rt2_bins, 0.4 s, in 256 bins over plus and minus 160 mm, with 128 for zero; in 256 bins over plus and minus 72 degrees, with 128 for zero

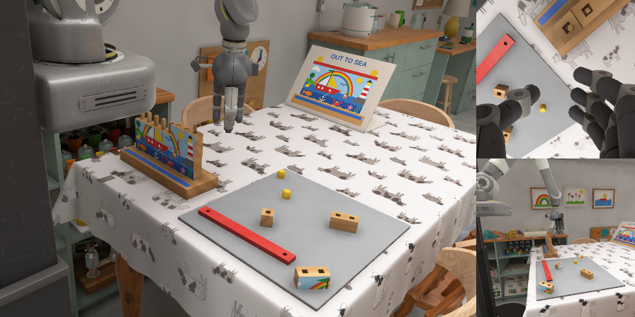R 505 74 223, 3 3 -100, 69 72 4, 41, tips 0 -34 176, 30 32 178, 0 31 179, -30 31 178. Base. Camera -275 -646 612, 68 59 -43, 68 -73 8

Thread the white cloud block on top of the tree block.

0 127 63 95 128 128 193 186 128 128 128 128 128 128 128 128 128 128 128 128 128 128 128
